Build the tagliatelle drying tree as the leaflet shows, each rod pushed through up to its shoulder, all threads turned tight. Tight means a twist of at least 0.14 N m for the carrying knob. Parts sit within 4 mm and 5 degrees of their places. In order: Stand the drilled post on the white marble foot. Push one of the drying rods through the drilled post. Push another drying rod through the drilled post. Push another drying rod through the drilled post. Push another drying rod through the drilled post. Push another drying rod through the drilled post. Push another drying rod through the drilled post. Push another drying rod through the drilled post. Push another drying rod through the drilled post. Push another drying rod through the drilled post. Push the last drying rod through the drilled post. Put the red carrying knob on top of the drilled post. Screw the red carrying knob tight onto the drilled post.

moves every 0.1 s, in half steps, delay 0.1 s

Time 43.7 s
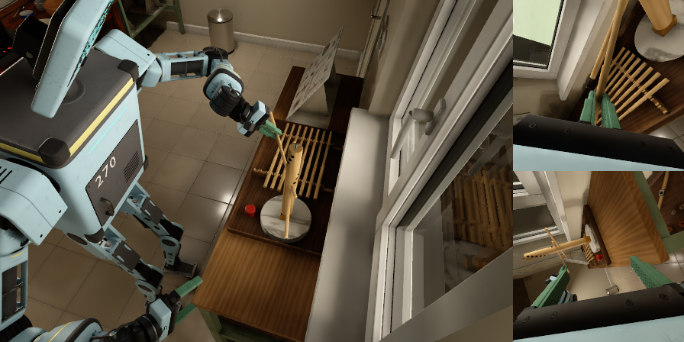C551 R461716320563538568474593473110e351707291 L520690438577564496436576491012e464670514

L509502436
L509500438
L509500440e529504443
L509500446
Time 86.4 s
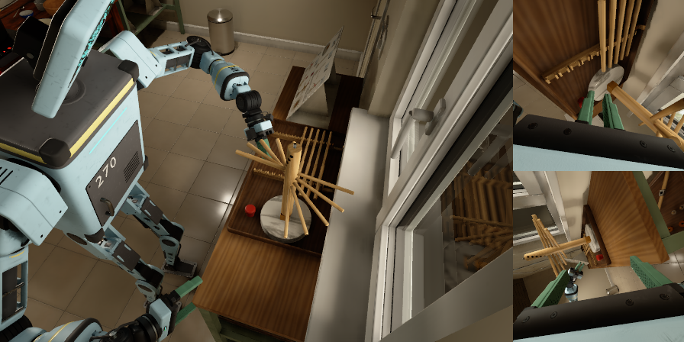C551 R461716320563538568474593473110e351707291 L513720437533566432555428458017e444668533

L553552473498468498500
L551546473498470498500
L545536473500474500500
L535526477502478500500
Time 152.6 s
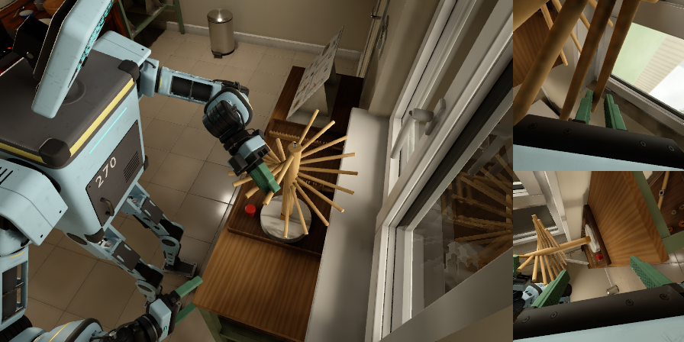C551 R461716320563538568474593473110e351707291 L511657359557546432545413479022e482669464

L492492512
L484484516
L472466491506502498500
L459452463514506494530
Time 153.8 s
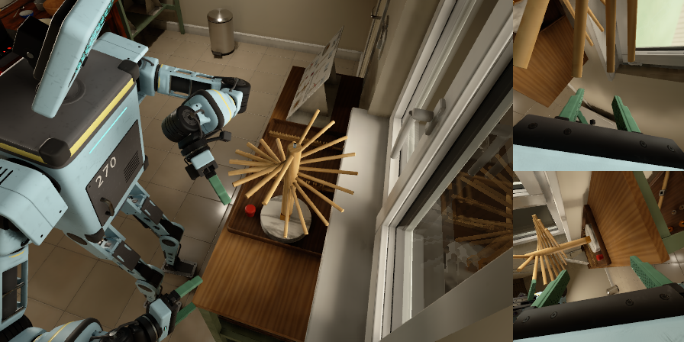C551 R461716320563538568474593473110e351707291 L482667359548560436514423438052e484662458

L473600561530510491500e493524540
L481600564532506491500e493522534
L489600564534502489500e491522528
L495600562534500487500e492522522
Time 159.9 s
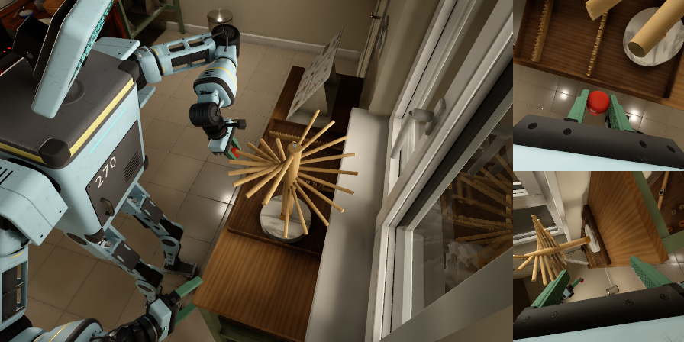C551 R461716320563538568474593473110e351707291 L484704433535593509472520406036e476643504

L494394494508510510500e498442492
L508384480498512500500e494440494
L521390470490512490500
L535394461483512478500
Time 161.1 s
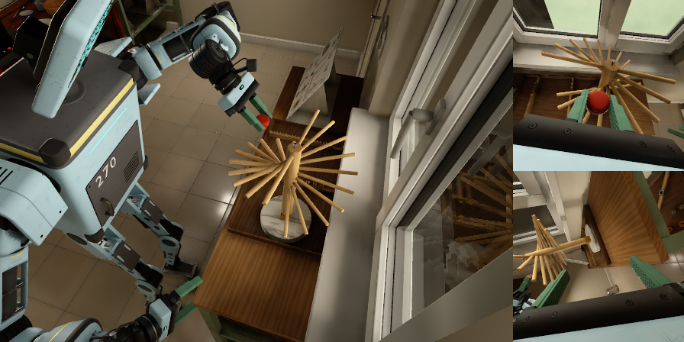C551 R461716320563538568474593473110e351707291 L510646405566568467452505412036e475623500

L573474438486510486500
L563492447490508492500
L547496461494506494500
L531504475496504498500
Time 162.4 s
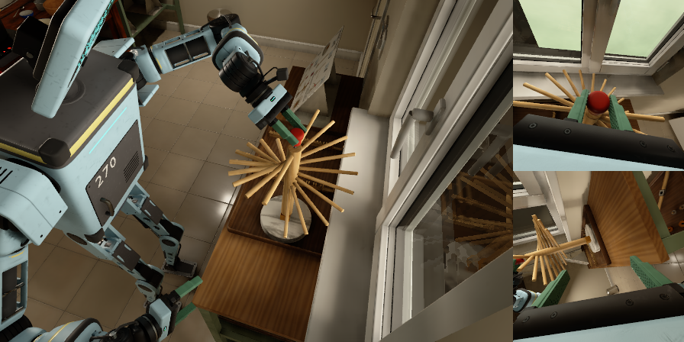C551 R461716320563538568474593473110e351707291 L529643390569557455445500416036e480627490

L500514500
L500514500
L500512500
L500508500
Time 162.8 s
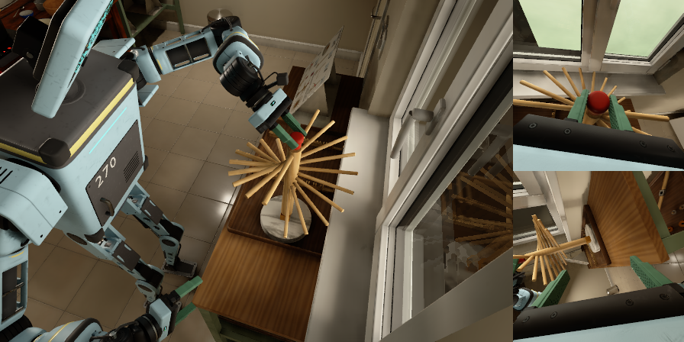C551 R461716320563538568474593473110e351707291 L529646390569557455445500416036e481629490

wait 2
L502500500500500500500
hold
L500500500
hold
L500500500500500500514
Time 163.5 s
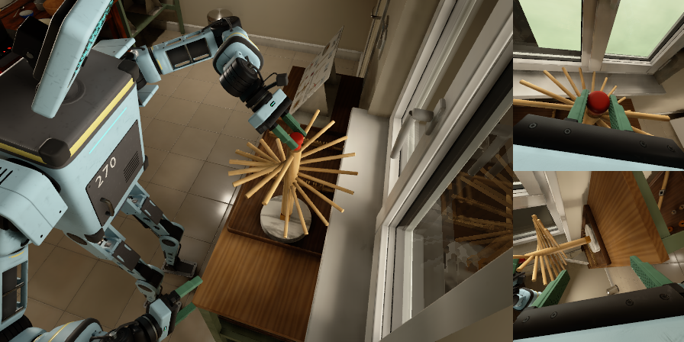C551 R461716320563538568474593473110e351707291 L529646390569557455445501416036e481629490

hold
hold
hold
L500500500
L500502500498496506500
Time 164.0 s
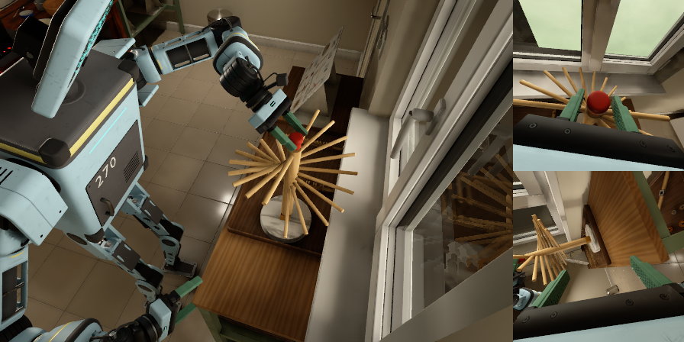C551 R461716320563538568474593473110e351707291 L529646390569557455445501416050e481629490

L500506500494490516500
L500506500485478528500
L498504502477466539500
L498502502473454549500
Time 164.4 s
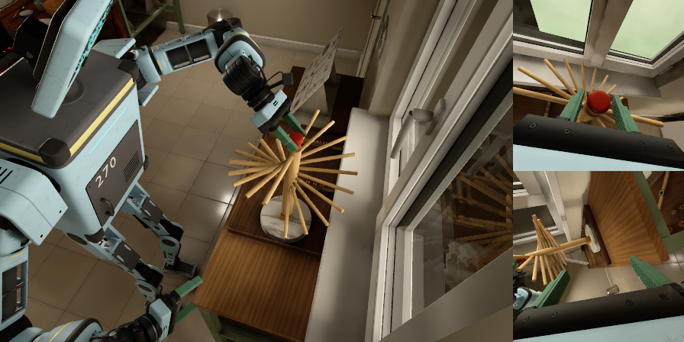C551 R461716320563538568474593473110e351707291 L529647390565564459457486411050e481629488

L498502502473448553500
L498502502475442553500e505488462
L496502502477438553500
L496500500479436550500
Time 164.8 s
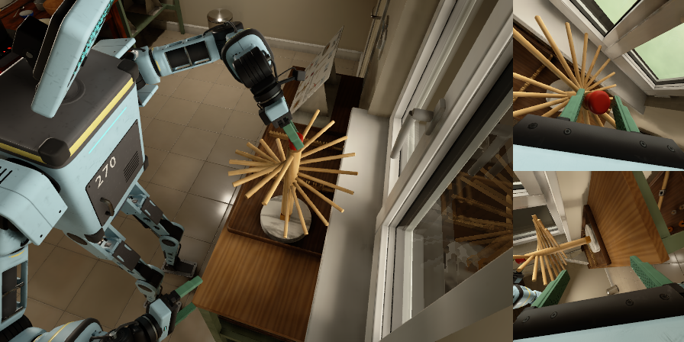C551 R461716320563538568474593473110e351707291 L529647390551580468507459409050e483628481

L496506502485434548500
L496502502487432546500e503484454
L496500502491428544500
L498500502495426540500
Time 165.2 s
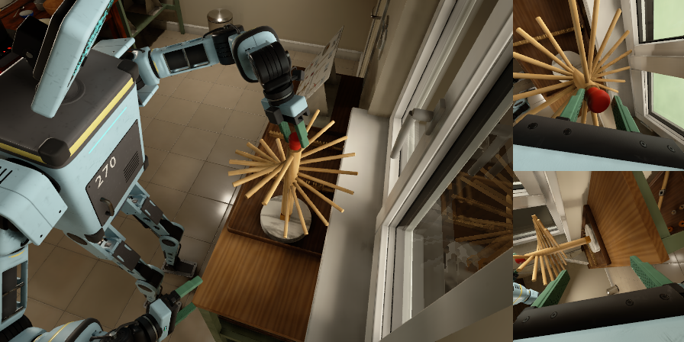C551 R461716320563538568474593473110e351707291 L528648391532592479564462433050e484625471

L496498502499426538500
L498502502503426534500
L498500502505428530500
L496500502507438524500e487476454
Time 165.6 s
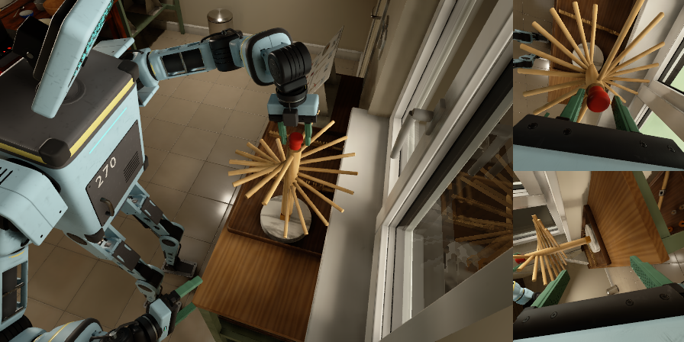C551 R461716320563538568474593473110e351707291 L527648391513599493597486481050e483623459

L496500502508452518500
L498498502506466512500e489480472
L500502500504480508500
L502498500502490502500
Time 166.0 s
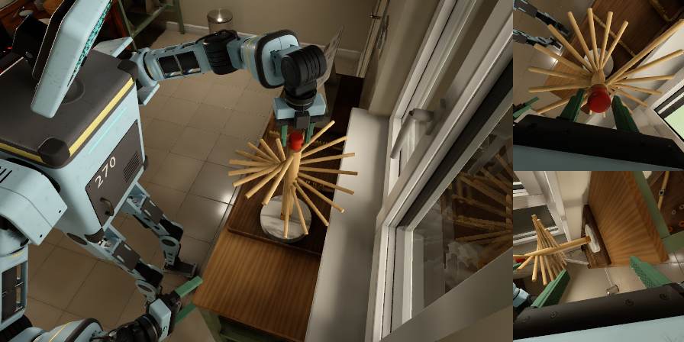C551 R461716320563538568474593473110e351707291 L527648392501600500599499514050e481619450

hold
hold
L500500500500548500460
L500500500500594500460
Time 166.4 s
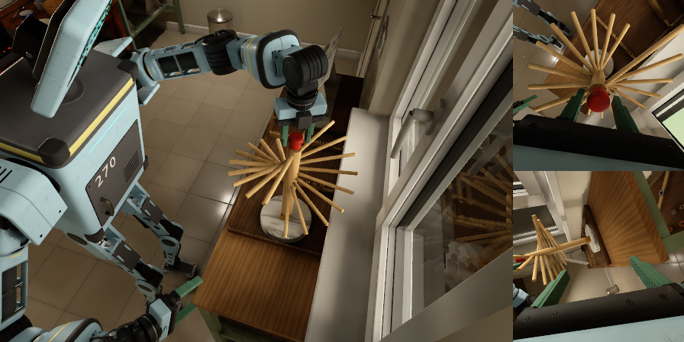C551 R461716320563538568474593473110e351707291 L527648392501600500599499512049e480618449

L500502500500610500460e500498502
L500500500500614500490
L500502500500612500490
L500502500500612500490
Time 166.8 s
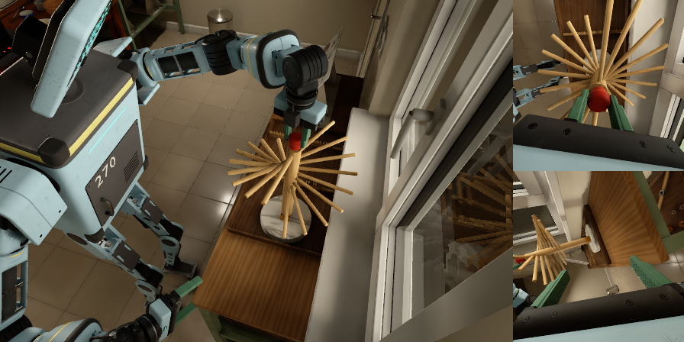C551 R461716320563538568474593473110e351707291 L527648392501600500575499434036e480618449

L500502500500614500500
L500502500500614500500e500498500
L500502500502614500500
L500502500502612500500
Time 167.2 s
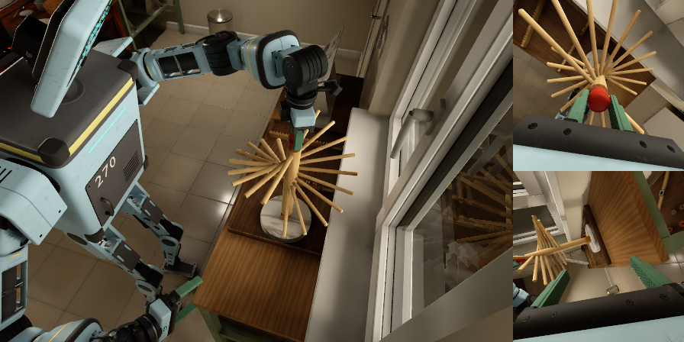C551 R461716320563538568474593473110e351707291 L527648392501600500499500400036e481619449

L500502500500610500500
L500502500500612500500e502498500
L500502500502612500500
L500502500502614500500
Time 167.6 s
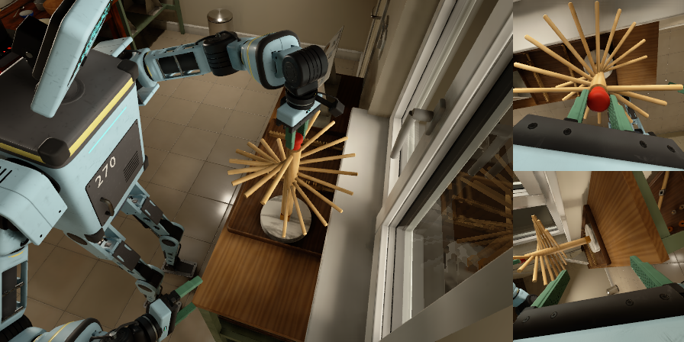C551 R461716320563538568474593473110e351707291 L527648392501600500424501435036e481619448

L500502500500612500500
L500502502500614500500
L500502502500612500500e502496500
L502502500500612500500
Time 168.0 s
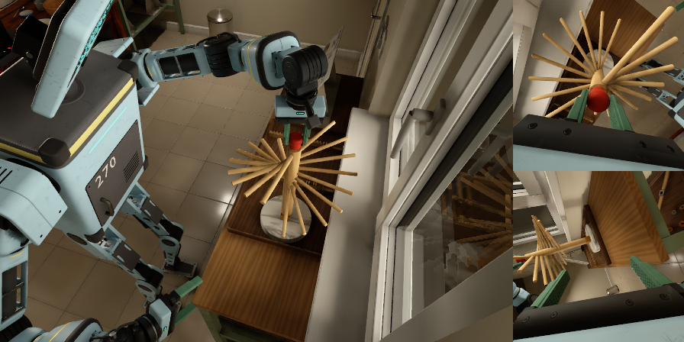C551 R461716320563538568474593473110e351707291 L527648392501600500401501514036e481620448

L502502500500612500500
L500502500500612500500
L500502500500612500500e500498500
L500502500500612500500
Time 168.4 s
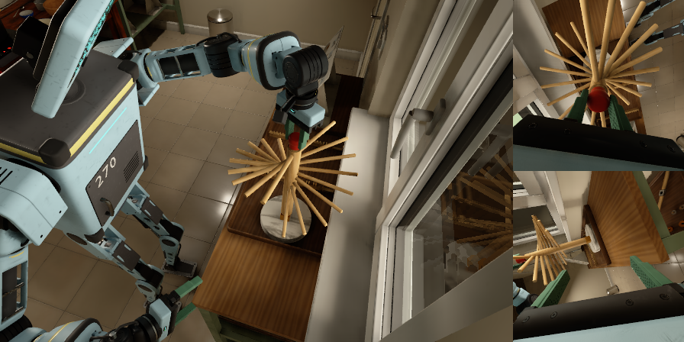C551 R461716320563538568474593473110e351707291 L527648392501600500445500584036e481620448

L500502500500614500500
L500502500500612500500
L500502500500610500500
L500502500500574500500e500496500
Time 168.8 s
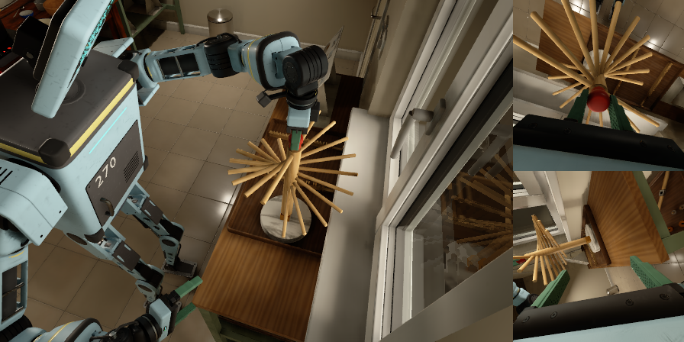C551 R461716320563538568474593473110e351707291 L527648392501600500526500596036e481620448

L500502500500530500500
hold
hold
L502500500500450500510e494476504
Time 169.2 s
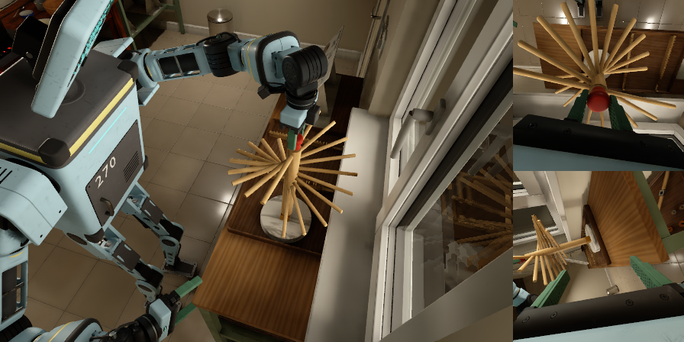C551 R461716320563538568474593473110e351707291 L527648392501600500548500588036e481620448

L502500500500400500509e488460506
L500500500500384500500
L500496500500382500500e494488500
L500500500500382500500
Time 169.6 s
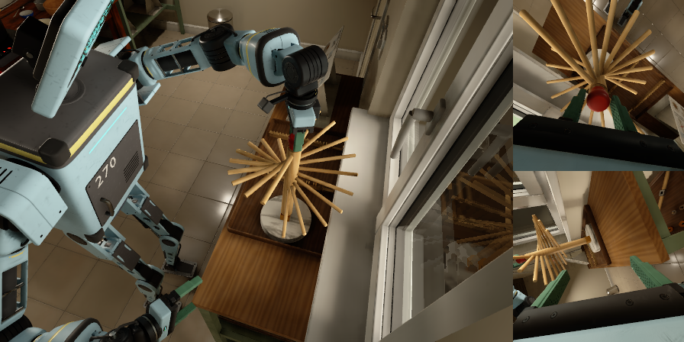C551 R461716320563537568474593473110e351707291 L527648392501600500480500598045e479615449

L500498500500382500500
L500500500500382500500e496492502
L500502500500382500500
L500500498500382500500
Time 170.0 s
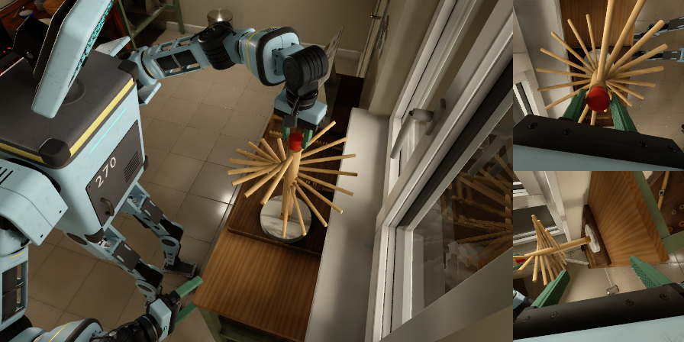C551 R461716320563538568474593473110e351707291 L527648392501600500411500546045e479614449

L500500500500382500500e496492500
L500500500500382500500
L500498500500384500500
L500502500500382500500e496492500
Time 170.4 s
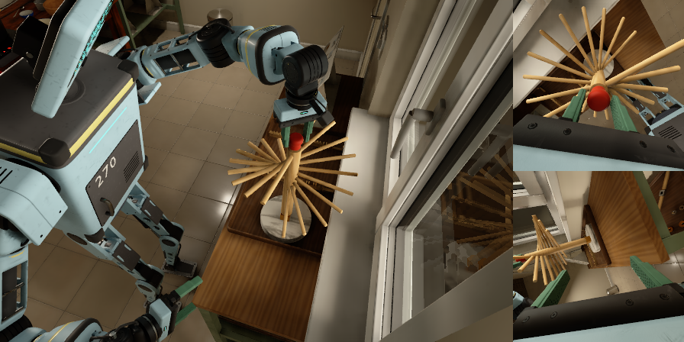C551 R461716320563538568474593473110e351707291 L527648392501600500409501459045e478612449

L500502500500384500500
L500498500500382500500
L500500500500382500500e496494500
L500500500500382500500
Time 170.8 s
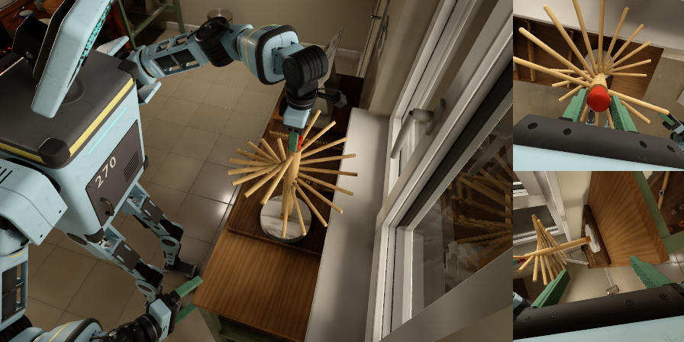C551 R461716320563538568474593473110e351707291 L527648392501600501475501403045e478611449

L500500500498382500500e496488502
L500500500498382500500
L500498500500382500500
L500500500500382500500e494490498
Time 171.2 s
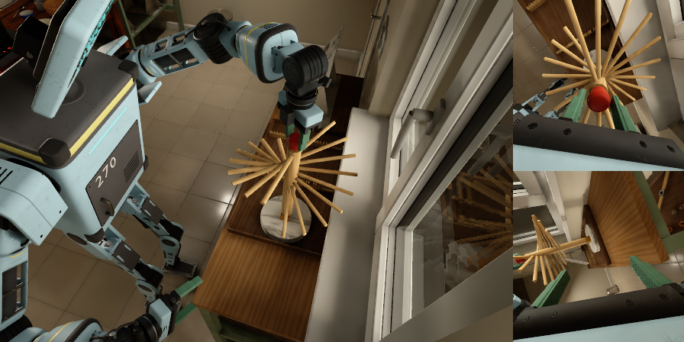C551 R461716320563538568474593473110e351707291 L527648392501600500560500420045e477609449

L500502500500384500500
L500500500500384500500
L500502500500398500492e496492498
L500500500500482500500
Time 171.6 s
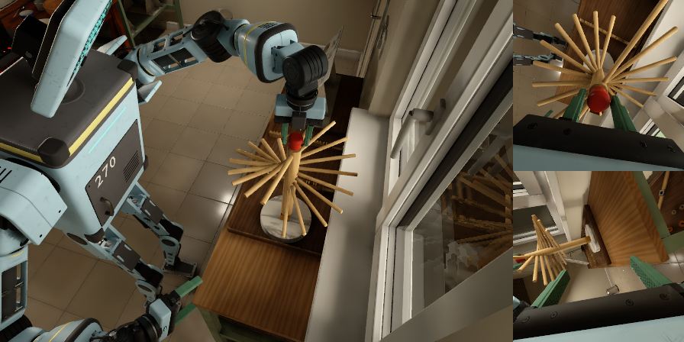C551 R461716320563538568474593473110e351707291 L527649392501600501600500495045e476607448

L500498500500570500500
L500500500500610500492e504506502
L500500500500616500500
L500500500500618500500
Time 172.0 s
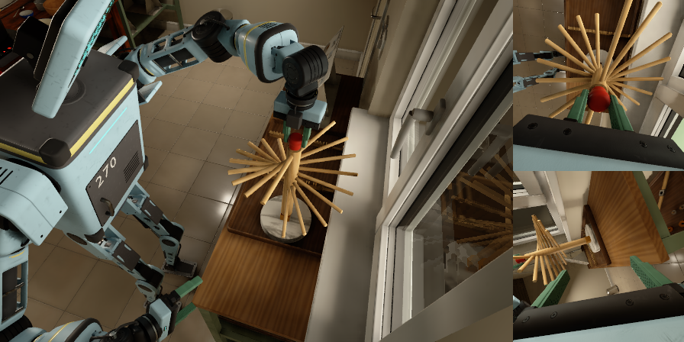C551 R461716320563538568474593473110e351707291 L527648392501600501585500448037e476607448

L500500500500618500500e504508502
L500500500500618500492
L500500500500618500500
L500500500500618500500e504506500
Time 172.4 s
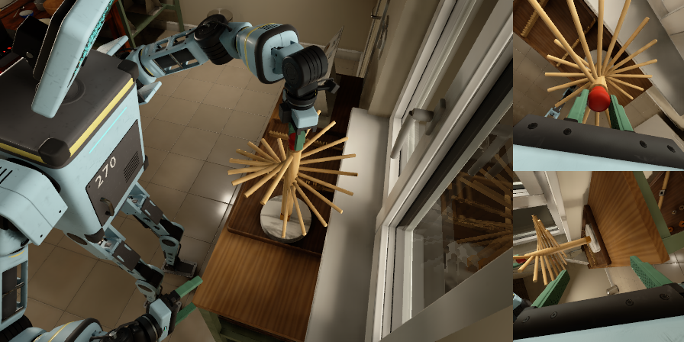C551 R461716320563538568474593473110e351707291 L527648392501600500512500401036e477609449

L500500500500618500500
L500500500500618500500
L500500500500618500500e502506500
L500500500500616500500
